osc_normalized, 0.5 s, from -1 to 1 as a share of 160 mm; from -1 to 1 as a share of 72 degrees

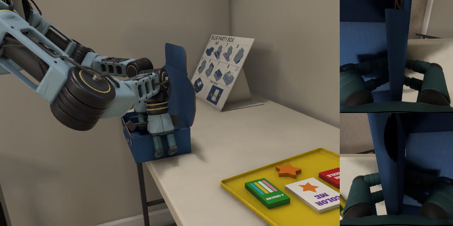R 429 -140 -2, 0 -18 -98, 3 98 -18, 5, tips 19 -2 106, 19 19 107, -19 19 107, -19 -1 106. L 430 120 0, 0 12 -99, 1 99 12, 5, tips 19 5 106, 19 -17 106, -19 -17 106, -19 4 105. Base. Camera 251 -933 389, 24 92 -30, 96 -28 -9

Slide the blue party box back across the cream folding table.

[0.000, 0.000, 0.000, 0.000, 0.000, 0.000, 1.00, 0.000, 0.000, 0.000, 0.000, 0.000, 0.000, 0.000, 0.000, 0.000, 0.000, 0.000, 0.000, -0.002, 0.003, -0.036, 0.000, 0.000, 0.000, 0.92, 0.000, 0.004, -0.006, 0.000, -0.011, 0.007, 0.000, -0.020, 0.004, 0.000, 0.011, 0.009, 0.000, 0.000, 0.000]
